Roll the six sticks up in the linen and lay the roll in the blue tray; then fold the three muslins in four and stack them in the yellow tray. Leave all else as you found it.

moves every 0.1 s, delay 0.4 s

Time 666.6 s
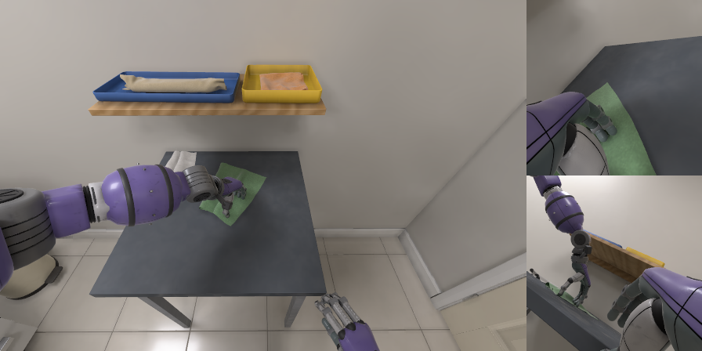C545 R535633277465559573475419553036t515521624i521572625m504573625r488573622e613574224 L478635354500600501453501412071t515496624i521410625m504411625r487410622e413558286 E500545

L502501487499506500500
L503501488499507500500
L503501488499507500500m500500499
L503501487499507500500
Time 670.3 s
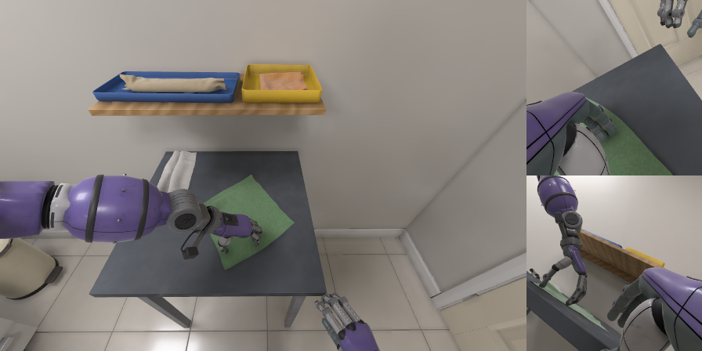C545 R535633277465559573475419553036t515521624i521572625m504573625r488573622e613574224 L485635318501600501404501472070t515496624i521410625m503411625r487410622e405548285 E500545

L501501489499507501500e502497502
L502501490499507500500
L502501491500507500500
L501501490500506500500
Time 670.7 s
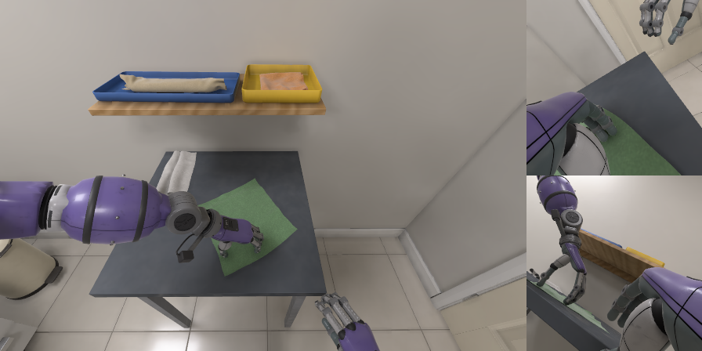C545 R535633277465559573475419553036t515521624i521572625m504573625r488573622e613574224 L486635314501600501402501481071t515496625i521410625m504410626r487410622e405547285 E500545

L501501490500506501500m500501500
L501501490500507501500
L501501490499507500500
L501501492499505500500
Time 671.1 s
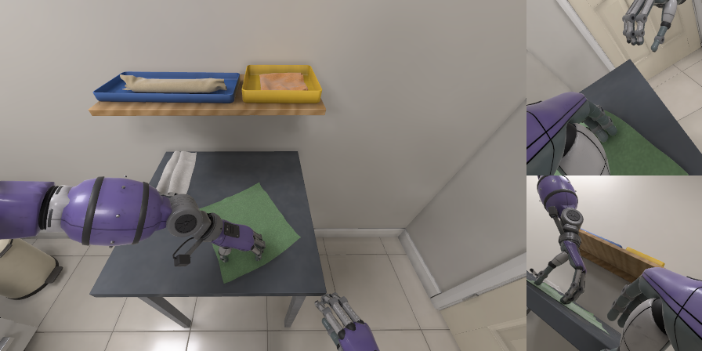C545 R535633277466559573475419553036t515521624i521572625m504573625r488573622e613574224 L486635310501600500400501491071t515496625i521410625m504410626r487410622e405547285 E500545

L501501494500504500500
Lm500499500
L500501499
hold
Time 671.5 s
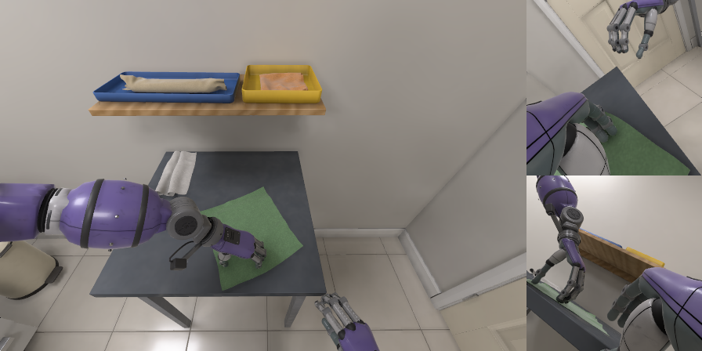C545 R535633277465559573475419553036t515521624i521572625m504573625r488573622e613574224 L487635306501600500400501500070t515496625i521410625m504411625r487410622e405547284 E500545

hold
R499497505497499498500 Lt500500499
R497493511494497496500
R495489518490495494500
R494486522487494493500
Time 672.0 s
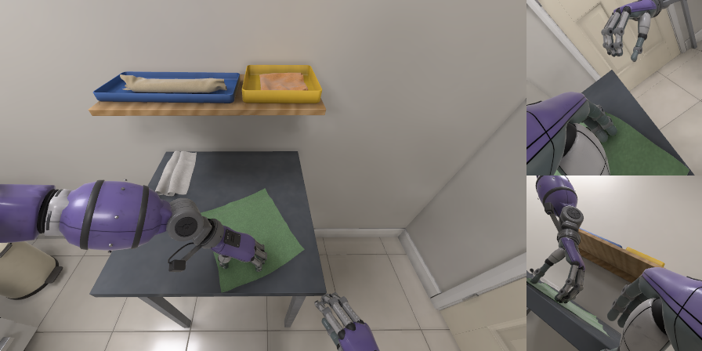C545 R535633277465559573475419553036t515521624i521572625m504573625r488573622e613574224 L487635305501600500400501503071t515496625i521410625m504411625r487410622e405548284 E500545

R493484524486494492500e512478516 Lm501499500
R493484524486493492500 Lt500500501
R492486524486493492500
R491488525486492491500
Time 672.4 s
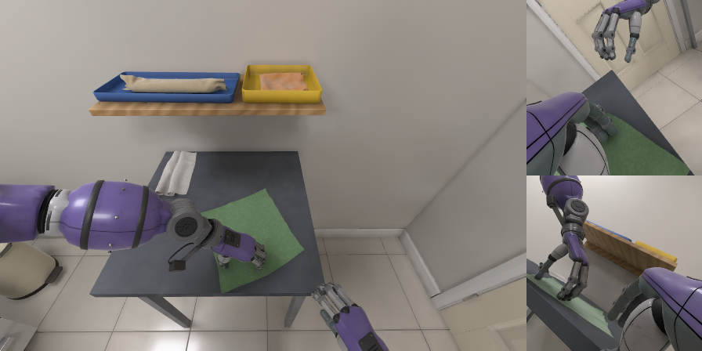C545 R534630282466569565467427560036t515521624i521572625m504573625r488573622e616570226 L487635305501600500400501503071t515496624i521410625m504411625r487410622e405548284 E500545

R488493526488491491500
R486497527489489491500
R485502527490489490500
R484503528491488490500 Lm499500500
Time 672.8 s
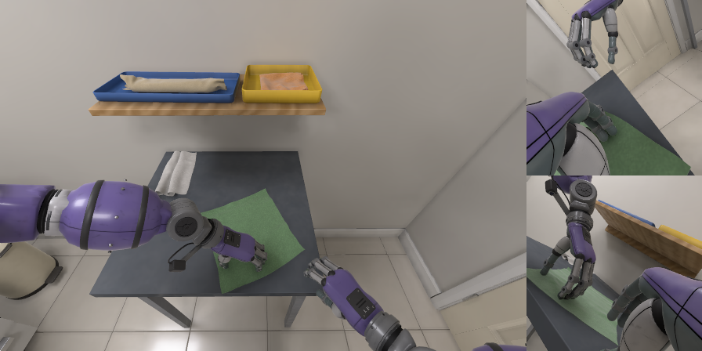C545 R531626291470582549455443568036t515521624i521572625m504573625r488573622e620562233 L487635305501600500400501503071t515496624i521410625m505410625r487410622e405548284 E500545

R484504528491488490500
R484504528490488490500
R484504528490488489500e476475559 Lt500500499
R484504528491488489500e470468559 Lm500500501
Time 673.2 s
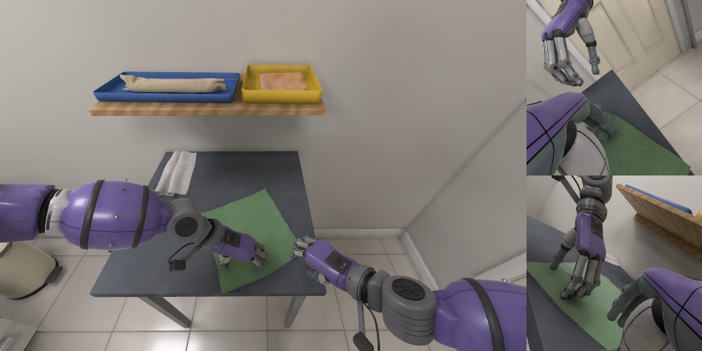C545 R525625302477593529436463567036t515521624i521572625m504573625r488573622e618561246 L487635305500600500400500503071t515496625i521410625m505410625r487410622e405548284 E500545

R484504528491488490500e464463557
R484504527491489491500e459461552
R489506521493492492500
R493507514496495495500
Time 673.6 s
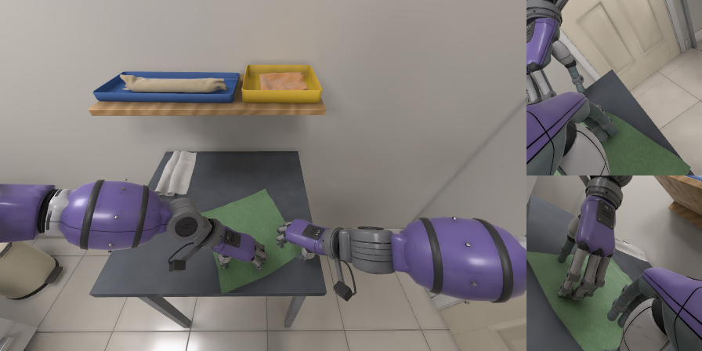C544 R519627312486598515423480560036t515521624i521572625m504573625r488573622e610555267 L487635305500600500400500503071t515496624i521410625m504410625r487410622e405548284 E500545

R497510506
R499510502499500499500 Lt500500501
R500509500
R500507499500500500500
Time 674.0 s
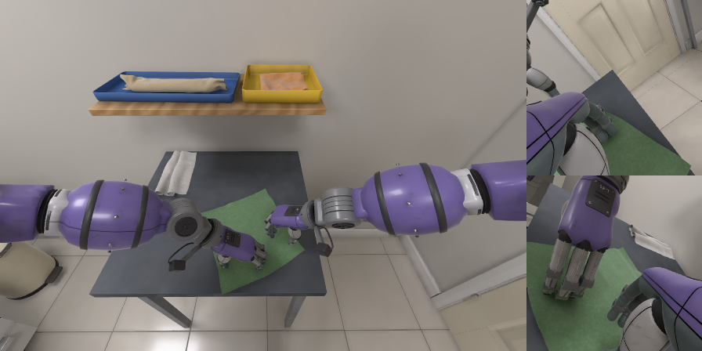C545 R514629323499600501412498547036t515521624i521572625m504573625r488573622e595540288 L487635305501600500400501503071t515496624i521410625m504410626r487410622e405548284 E500545

R500505499
R500503501
R500503501
R500503500
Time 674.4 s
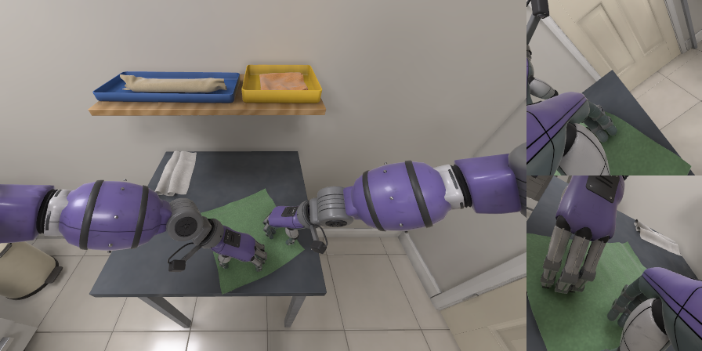C545 R513633324500600500412500547036t515521624i521572625m504573625r488573622e590540291 L487635305501600500400501503071t515496625i521410625m504411626r487410622e405548284 E500545

hold
R500501500 Lt500500499
Lm500500499
hold
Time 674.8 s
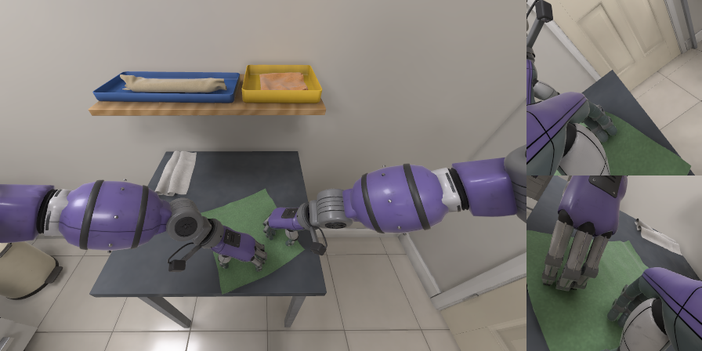C545 R513635324500600500411500547036t515521624i521572625m504573625r488573622e590541291 L487635305501600500400501503071t515496625i521410625m504410626r487410622e405548284 E500545

hold
Rt501500500
R500501499 Lt500500501
R502501497500501500500 L501500500m500501501
R504501495500502500500 L502500499500501500500
R506501492500504500500 L503500498500502500500
R508501490500505500500 L504501497500503500500m500499500
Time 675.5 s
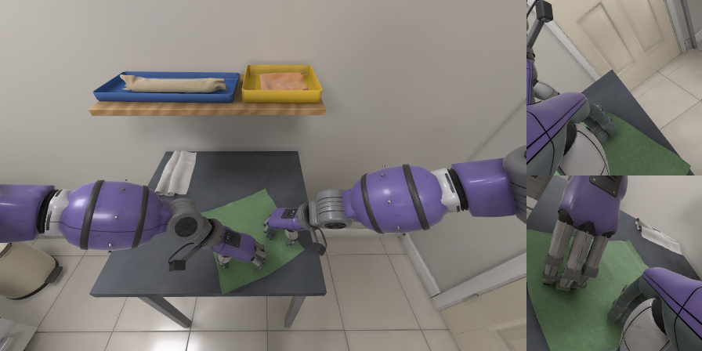C545 R513635324500600500411500547036t515521624i521572625m504573625r488573622e590542291 L487635305501600500400501503071t515496624i521410625m504410625r487410622e405548284 E500545

R509501489500505500500 L505501497
R509501489500505500500m500499500 L505501497499502501500
R509501489500505501500 L505501497499503500500
R510501490500505501500 L504501498500503500500
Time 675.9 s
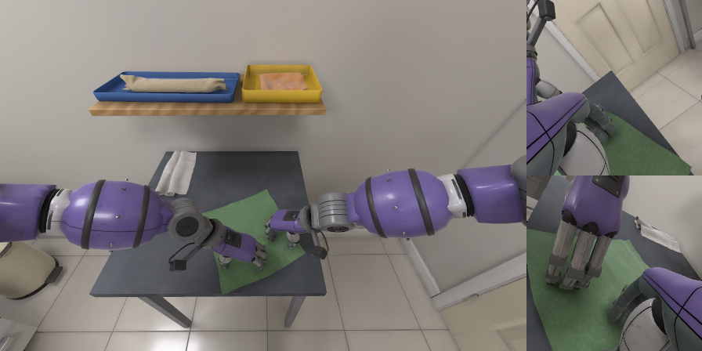C545 R515635322500600500413500549036t515522624i521572625m504573625r488573622e593544289 L488635304501600500400501504070t515496625i521410625m504412625r487410622e405548285 E500545

R510501489500505500500 L504501498
R509501489500505500500 L505501497500502500500
R509501489500506500500 L505501497500503500500m500498500
R509501489500506500500t500498501 L504501497m500498500
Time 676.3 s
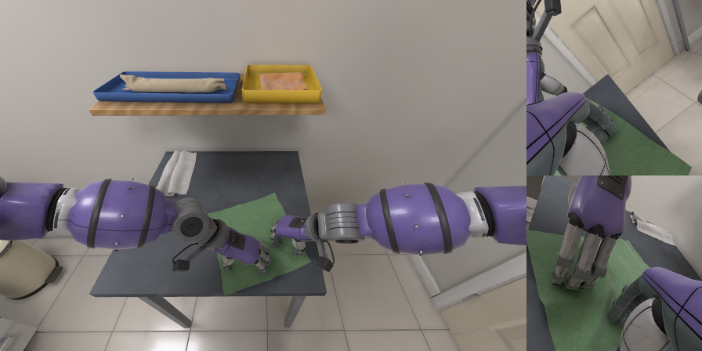C544 R518635317500600500417500555035t515522624i521572625m504572625r488573622e599548283 L490635303500600500400500508071t515496625i521410625m504411625r487410622e407548286 E500545

R509501489500505500500 L504501497500502500500t500499499m500499501
R509501490500505500500 L505500497500503500500
R508501492500505500500t500497500 L505501497
R507501493500504500500 L504501497499502500500
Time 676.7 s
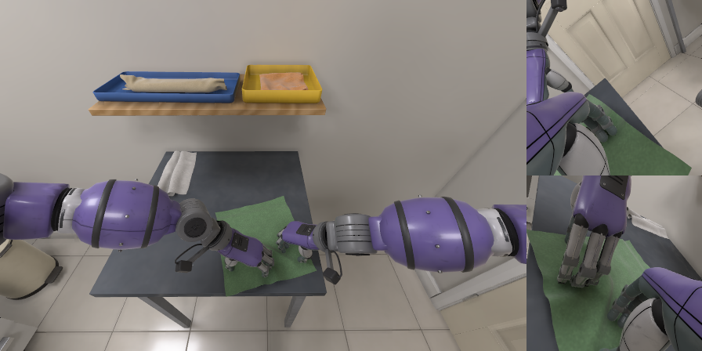C545 R522635312500600500421500562035t515522624i521572625m504572625r488573622e604551277 L491635302500600500401500511071t515497625i521410625m504411625r487410622e408549286 E500545

R507501493500504500500 L504501497499503500500e505498504
R506501493500504500500 L504501497500503501500m501499500e506498505
R507501492500505500500 L504501497500502501500t500500501e505499504
R507501492500505500500 L504501496500502500500
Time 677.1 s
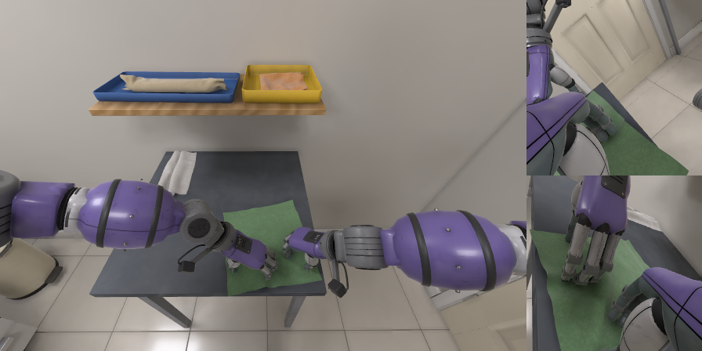C545 R525635309500600500425500567035t515522625i521572625m504572625r488573622e608553272 L493635301501600500401500515070t515495624i521410625m504410626r487410622e409549287 E500545

R507501492501504500500t499498500 L504501497500503500500
R507501493501504500500 L504501497
R507501493500504500500 L504501497500502501500
R507501493500504500500 L504501496500502501500m500501500
